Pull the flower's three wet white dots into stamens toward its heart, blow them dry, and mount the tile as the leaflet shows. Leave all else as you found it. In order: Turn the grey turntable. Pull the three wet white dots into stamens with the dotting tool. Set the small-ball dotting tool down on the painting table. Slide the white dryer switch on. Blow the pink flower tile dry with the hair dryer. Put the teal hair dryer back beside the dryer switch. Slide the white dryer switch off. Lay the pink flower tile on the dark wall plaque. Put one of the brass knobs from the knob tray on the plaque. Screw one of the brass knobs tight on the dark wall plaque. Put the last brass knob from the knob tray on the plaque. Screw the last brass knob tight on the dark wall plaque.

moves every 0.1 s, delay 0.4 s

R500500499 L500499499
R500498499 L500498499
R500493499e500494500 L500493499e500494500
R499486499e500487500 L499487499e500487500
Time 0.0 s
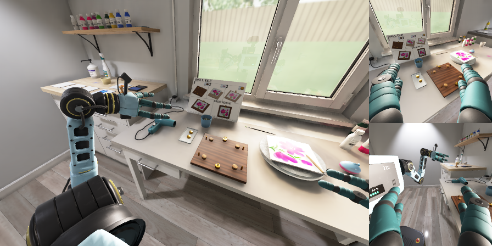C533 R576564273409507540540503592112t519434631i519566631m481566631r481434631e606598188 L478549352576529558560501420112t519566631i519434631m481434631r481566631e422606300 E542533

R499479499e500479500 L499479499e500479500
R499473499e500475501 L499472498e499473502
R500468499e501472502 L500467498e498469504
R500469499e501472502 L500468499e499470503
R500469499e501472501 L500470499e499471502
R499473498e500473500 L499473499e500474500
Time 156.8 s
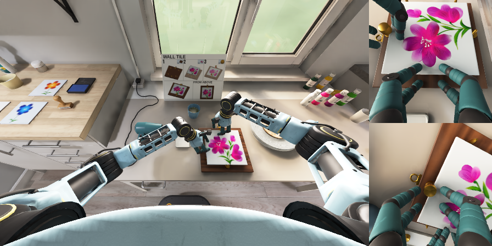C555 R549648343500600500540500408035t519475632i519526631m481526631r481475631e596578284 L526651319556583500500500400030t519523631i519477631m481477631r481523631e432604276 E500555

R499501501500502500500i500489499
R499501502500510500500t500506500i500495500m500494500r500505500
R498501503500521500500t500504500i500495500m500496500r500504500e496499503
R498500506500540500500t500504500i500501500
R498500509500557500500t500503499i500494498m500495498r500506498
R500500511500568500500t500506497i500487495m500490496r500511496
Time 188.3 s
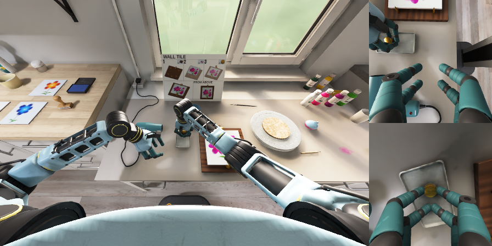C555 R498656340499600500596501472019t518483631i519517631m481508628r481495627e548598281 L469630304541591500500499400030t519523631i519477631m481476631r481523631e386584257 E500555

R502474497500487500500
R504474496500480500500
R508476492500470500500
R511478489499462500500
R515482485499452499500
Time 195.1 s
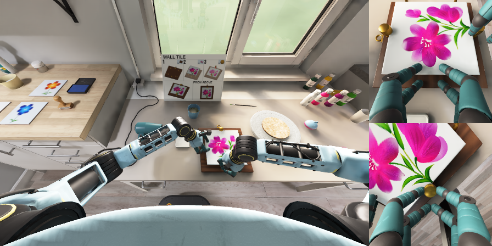C555 R549649290499600501563501423019t518482631i519517630m481508628r481495627e617570263 L526652319556583500499500400030t519523631i519477631m481477631r481523631e432604276 E500555

R496500506500541500500
R495500509500557500500
R497500511500569500500 Lr500503501
R499500512500574500500
R502500512500575500500
R504500512500575500500 Lr500503501
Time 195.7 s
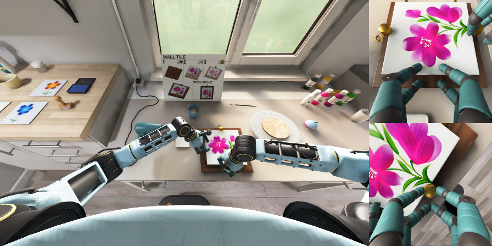C555 R549649291499600501546501411018t518483631i519517630m481507628r481495627e617571264 L526652319556583500499500400030t519523631i519477631m481477631r481522631e432604276 E500555

R507500510500575500500
R509500509500575499500
R511500506500575499500e503501493
R512500504501575499500e505498492
R513500501501575499500 Lr500504501
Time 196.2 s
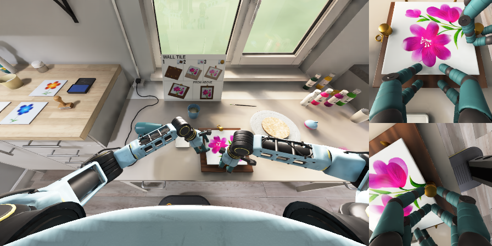C555 R548650298500600500447500415018t518483631i519518631m481507628r481495627e614576266 L525653321556583500499500400030t519523631i519477631m481477631r481523631e431605279 E500555

R513500499501575500500t500509497i500483494m500496498r500504498
R512500496500575500500
R511500494500575500500
R509499491500575499500
R507499489500575499500
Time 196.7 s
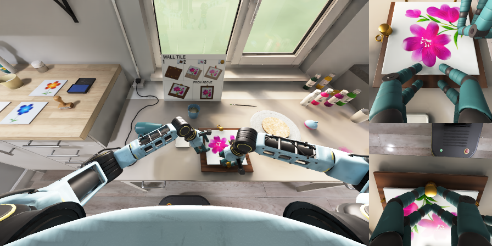C555 R552650300501600500400501507018t518484631i519518631m481507628r481495627e615576263 L525653321556583500499500400030t519523631i519477631m481477631r481523631e431605279 E500555

R505499488500575499500
R503500488500575500500i500485494m500497499r500503499
R499500487500575500500t500509497e503498492
R497500488500575500500
R494499489500576500500
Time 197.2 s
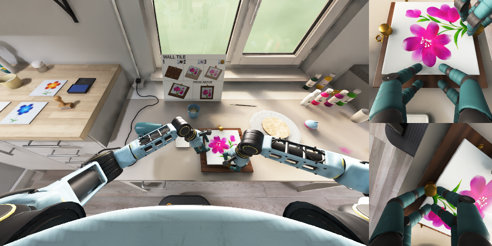C555 R556650297500600499459501591018t518483631i519517631m481508628r481495627e617576257 L525653321556583500499500400030t519523631i519477631m481477631r481523631e431605279 E500555

R492499490500576500500
R490499493500575499500
R489500496500573499500
R490500498500561500500 Lm500499500
R493499499500546500500
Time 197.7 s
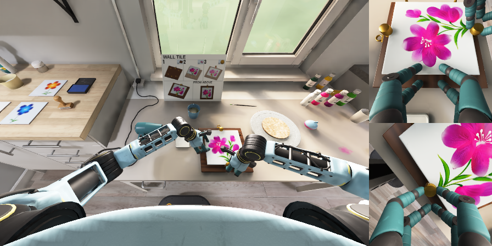C555 R557649290499600499562501579018t518483631i519517631m481508628r481495628e620575251 L526652319556583500499500400030t519523631i519477631m481477631r481523631e432604276 E500555

R496499500500526500500
hold
hold
hold
hold
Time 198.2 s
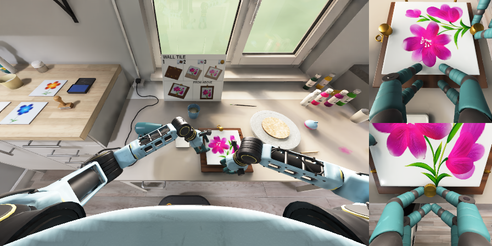C555 R553649288499600500600501495018t518483631i519516631m481508628r481495628e618580250 L526652319556583500499500400030t519523631i519477631m481477631r481523631e432604276 E500555

R501499500500495500500t500505499i500493498m500499500r500501500
R502499500500487500500t500499500i500499500m500501500r500501500
R505498500501468500500t500498500i500502500m500502500r500498500
R508498501501450500500t500496500i500504500m500504500r500496500e506486504
R510498502500436500500t500492499i500509499m500511501r500486501e507484504
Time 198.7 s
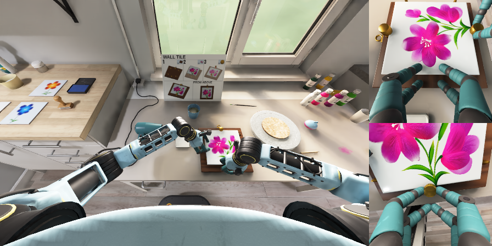C555 R552649288499600500599501485018t518482631i519516631m481508628r481495628e617581250 L526652319556583500499500400030t519523631i519477631m481477631r481523631e432604276 E500555

R510499503500430500500t500492499i500508500m500513502r500485502e506485504
R509499505500429500500t500497500i500505500m500511502r500486502 Lr500505502
R507500507500428500500i500501500m500507502r500491502 Lr500505501
R506500510500429500500m500505501 Lm500500501
R504500511500428500500r500497501
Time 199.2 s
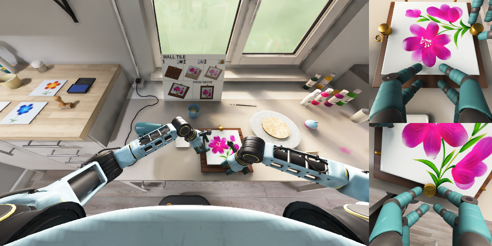C555 R555648289499600500591501542031t518475631i519523631m481515629r481487629e619577251 L526652319556583500499500400030t519523631i519477631m481477631r481523631e432604276 E500555

R501499511500429500500
R498499511500428500500 Lm500499501r500504502
R496499511500428500500
R494500510500428500500
R492500508500429500500e494501514
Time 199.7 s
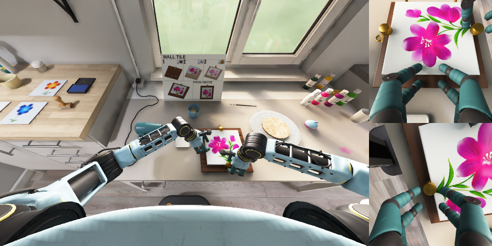C555 R558649292500600499511501599036t518474631i519526631m481525631r481475631e620573252 L526652319556583500499500400030t519523631i519477631m481478631r481523631e432604276 E500555

R490500507500429500500
R489499505500429500500
R488499503500428500500
R488500500500428500500
R488500498501428500500
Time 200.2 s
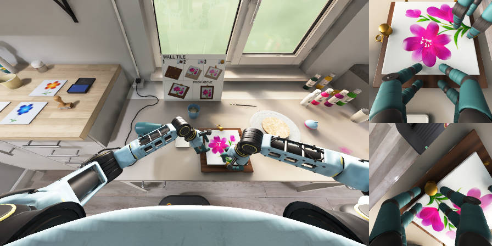C555 R556648297500600499420500560036t518474631i519526631m481525631r481475631e618574256 L526652319556583500499500400030t519523631i519477631m481477631r481523631e432604276 E500555

R488500495500429500500 Lm500499501
R489499493500429500500
R491499491500429500500
R493500490500428500500
R496500488500428500500e502492504 Lm500498500
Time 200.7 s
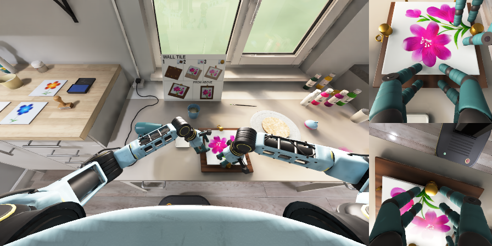C555 R551649297500600500408501462036t518474631i519526631m481525631r481475631e616575261 L526652319556583500499500400030t519523631i519477631m481477631r481523631e432604276 E500555

R498500488500428500500
R501500488500429500500
R503501489500431500500 Lr500505501
R504500491500443500500
R504500494500458500500
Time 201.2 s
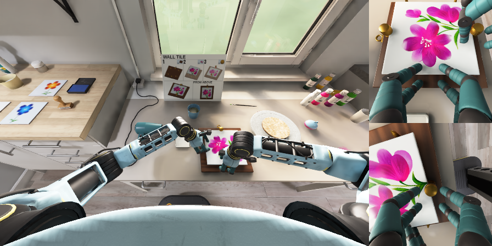C555 R548648293500600501486501401036t518474631i519526631m481525631r481475631e615574264 L526652319556583500499500400030t519523631i519477631m481477631r481523631e432604276 E500555

R502500497500476500500
hold
hold
hold
hold
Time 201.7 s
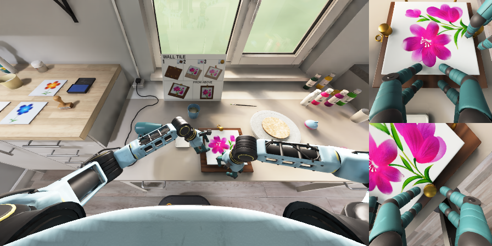C555 R549649290500600501564501423036t518474631i519526631m481525631r481475631e617570263 L526652319556583500499500400030t519523631i519477631m481477631r481523631e432604276 E500555

R499500499t500512500i500489500m500489500r500511500 Lr500505502
Rt500504499i500496499m500496499r500505499 Lm500498501
Rt500504500i500497500m500497500r500504500
Rt500501500i500496500m500496500r500505500
Rt501500500i500496500m500497500r500504500
Rt500499500i500496500m500496500r500504500
Rt500502500i500498500m500499500
